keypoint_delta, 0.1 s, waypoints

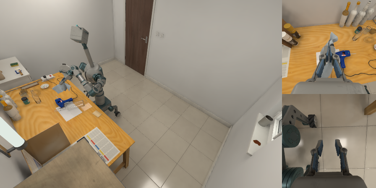R -854 1842 1817, -29 91 -31, -74 -1 67, 38. L -792 984 1149, -63 61 -47, -60 0 80, 3. Base. Camera 2193, 6 68 73, 100 -9 0

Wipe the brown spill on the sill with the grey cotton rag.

R500500500500500500500500500 L499501499498500504503499497 B500500500
